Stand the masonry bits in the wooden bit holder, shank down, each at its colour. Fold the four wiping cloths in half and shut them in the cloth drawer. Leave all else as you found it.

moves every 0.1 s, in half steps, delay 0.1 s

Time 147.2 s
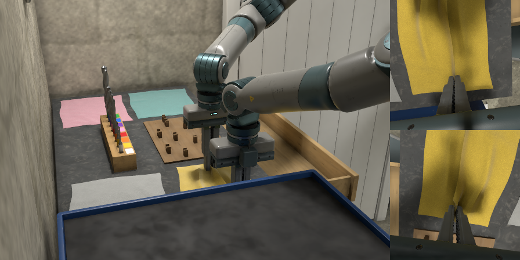C524 R513641506500600500404500472006e553550578 L528641457500600500596501529002e583540403

hold
hold
L502502500
R503506505
L502504500
hold
R501504504
hold
L502502500
R501506504
hold
L502504500
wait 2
R503500505 L502498500
R503494505 L502492500
R501484504500500500495 L502482500
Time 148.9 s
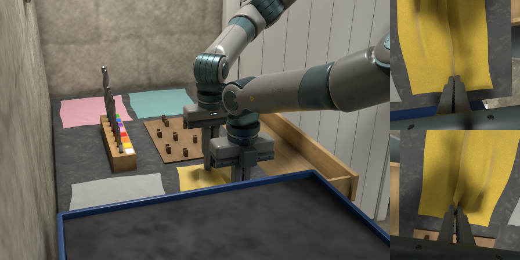C524 R513641506500600500404500472006e553550578 L528641457500600500596501529002e583540403

R502472502 L502472500
R502460502 L503458503
R503450503 L503450503
R502444502 L503444503
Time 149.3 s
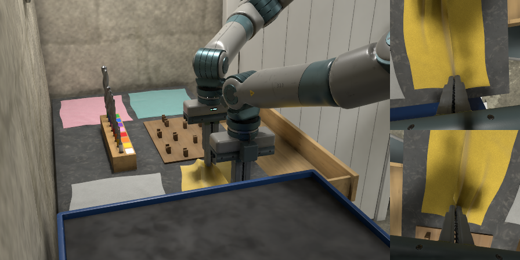C524 R513636506500600500404500472003e552549580 L528636457499600500596501529002e583538401

R502440502 L502442502
R502440502 L502440500
R503440503 L500440500
R502440502 L502438500
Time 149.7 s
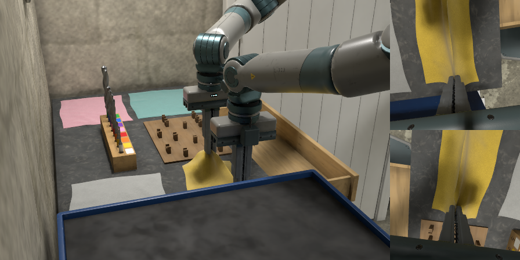C524 R513628506500600499404500472003e550547583 L528628457499600500596501529002e583535399

R502440502 L503440503
R502440502 L504440501
R502440502 L502440502
R502446502 L502446502
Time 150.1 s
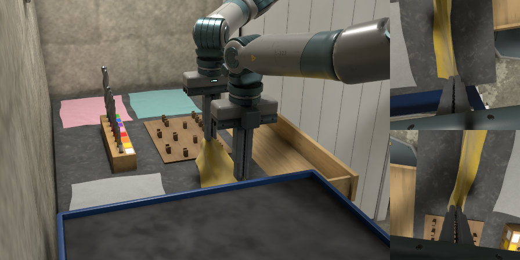C524 R513619506500600499404500472003e548544584 L528619457499600500596501529002e583531396

R502452502 L502454502
R503464503 L502464500
R504474501 L502474500
L502484500
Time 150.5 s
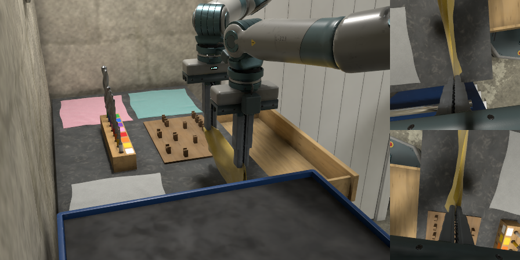C524 R513612506500600499404500472003e546541586 L528612457499600500596501529002e583528395

R502492502
hold
hold
hold
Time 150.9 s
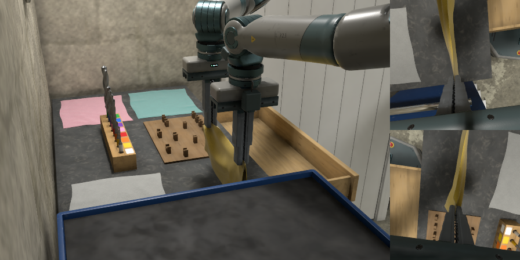C524 R513610506500600500404500472003e545540586 L528610457500600500596501529002e583527394

hold
hold
hold
hold
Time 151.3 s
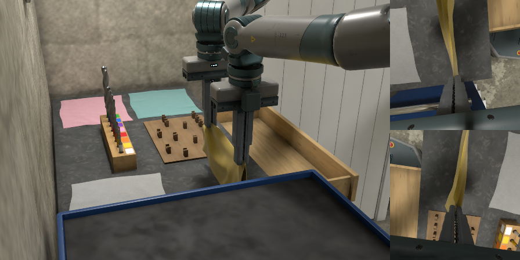C524 R513610506500600500404500472003e545540586 L528610457500600500596501529002e583527394

hold
hold
hold
hold
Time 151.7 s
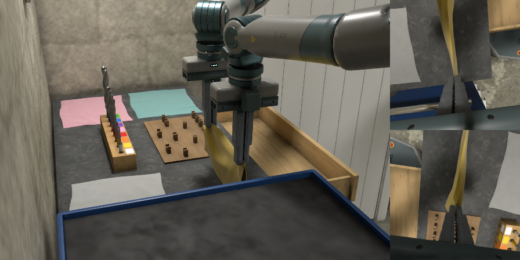C524 R513611506500600500404500472003e545540586 L528610457500600500596501529002e583527394

hold
hold
hold
hold
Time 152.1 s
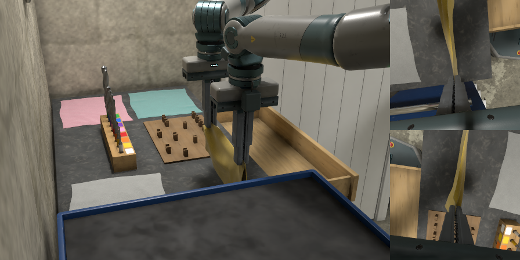C524 R513611506500600500404500472003e545540586 L528610457500600500596501529002e583527394

hold
hold
hold
hold
